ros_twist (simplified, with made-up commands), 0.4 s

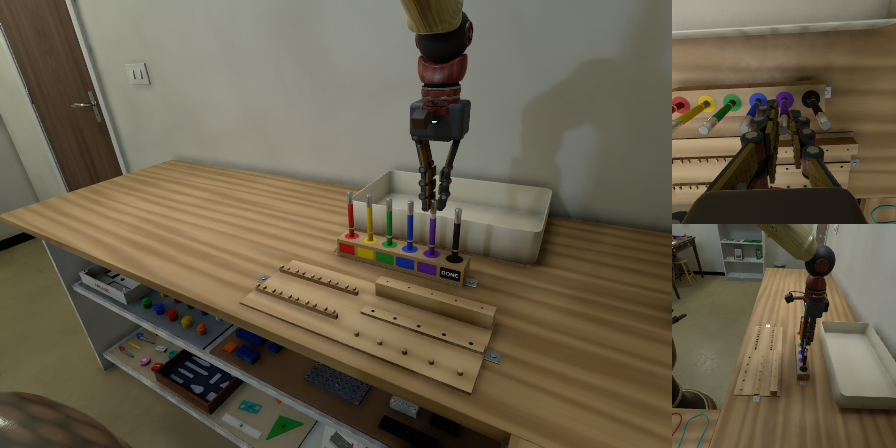R 774 -157 156, 1 0 -100, -19 -98 0, 11. Base. Camera 100 -235 436, 83 35 -44, 36 -93 -7

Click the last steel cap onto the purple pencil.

twist: {linear: {x: -0.001, y: 0.000, z: -0.005}, angular: {x: 0.00, y: 0.00, z: 0.00}}
gripper: {position: 0.000}
cmd_vel: {linear: {x: 0.000, y: 0.000}, angular: {z: 0.000}}
